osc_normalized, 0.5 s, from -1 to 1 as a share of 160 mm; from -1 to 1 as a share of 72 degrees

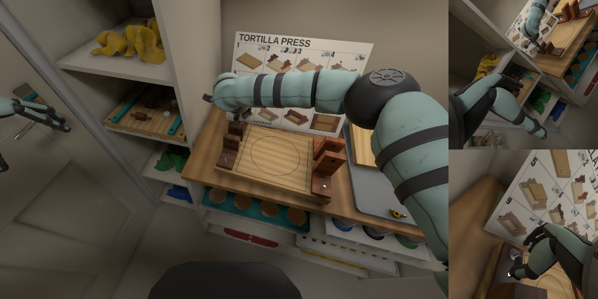R 609 -53 58, 0 0 -100, 79 -61 0, 16, tips 14 19 90, 14 60 91, 6 36 61. L 331 326 263, 0 0 -100, -87 50 0, 81, tips 13 10 103, 18 -89 104, 3 -90 105. Base. Camera 146 3 498, 61 1 -80, 1 -100 0

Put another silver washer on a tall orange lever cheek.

[-0.189, -0.593, 0.246, 0.000, -0.003, -0.170, 0.57, 0.000, 0.000, 0.000, 0.000, 0.000, 0.000, 0.000, 0.000, 0.000, 0.000, 0.000, 0.000, 0.000, 0.000, 0.000, -1.00, 0.000, 0.000, 0.000, 0.000, 0.000, 0.000, 0.000, 0.000, 0.000, 0.000, 0.000, 0.000]
